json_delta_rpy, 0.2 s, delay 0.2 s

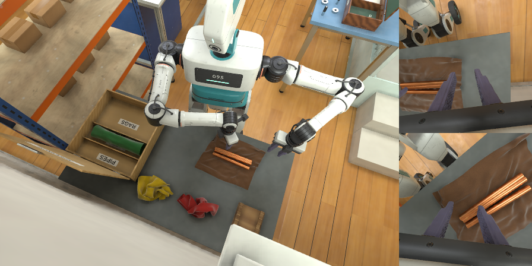R 314 83 872, -4 1 -100, 84 55 -3, 55. L 332 322 906, -2 -17 -98, 19 97 -17, 42. Base. Camera 771 64 1983, -39 -10 -91, -20 98 -2

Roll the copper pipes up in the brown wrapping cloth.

{"right": {"position": {"x": -10.6, "y": -7.0, "z": -4.1}, "rotation": {"roll": 0.8, "pitch": 0.0, "yaw": 7.6}, "grip": 0.33}, "left": {"position": {"x": -3.2, "y": -5.7, "z": -10.4}, "rotation": {"roll": 1.8, "pitch": 0.8, "yaw": 0.0}}}
